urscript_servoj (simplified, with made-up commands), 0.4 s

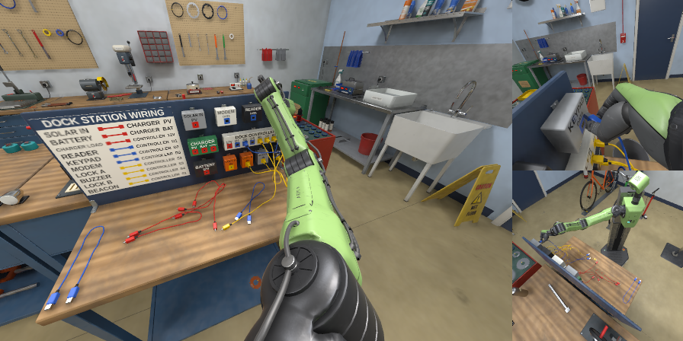R joints 51 70 66 -96 101, 389 -801 334, 44 -50 -74, -73 -68 3, 0, tips 26 41 122, 15 62 126, 7 45 62, -10 43 55. Torso joints 691. Base. Head -60 36. Camera 94 -76 582, 41 -70 -58, -86 -50 0
servoj([0.8959, 1.2230, 1.1486, -1.6753, 1.7630])
rq_move(255)
set_thumb([0.026, 0.041, 0.122])
set_index([0.015, 0.062, 0.126])
set_middle([0.007, 0.045, 0.062])
set_ring([-0.010, 0.043, 0.055])
set_torso([0.691])
set_base([0.000, 0.000, 0.0000])
set_head([-1.0439, 0.6200])

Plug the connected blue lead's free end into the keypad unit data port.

servoj([0.8861, 1.2320, 1.1842, -1.7442, 1.7524])
set_thumb([0.011, 0.045, 0.120])
set_index([0.019, 0.039, 0.118])
set_middle([0.007, 0.046, 0.061])
set_ring([-0.010, 0.044, 0.054])
set_base([0.000, 0.000, 0.0002])
